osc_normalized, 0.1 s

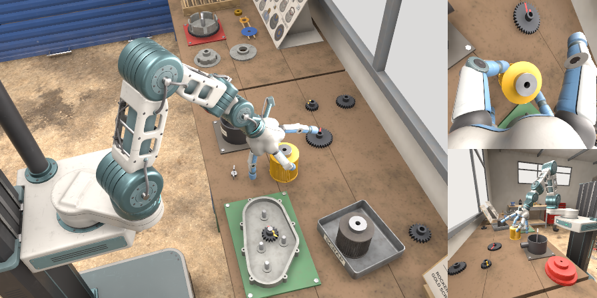R 610 42 83, 51 4 -86, 9 -100 0, 75, tips 0 -47 156, 110 0 149, 0 48 157, -110 0 149. Camera 305 -727 1024, 12 66 -74, 96 -25 -7

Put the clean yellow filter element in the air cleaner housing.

[-0.005, 0.010, 0.068, 0.000, 0.000, 0.000, 0.25, 0.000, -0.006, 0.001, -0.013, 0.000, 0.006, 0.000, 0.007, 0.003, 0.013, 0.000, 0.007]
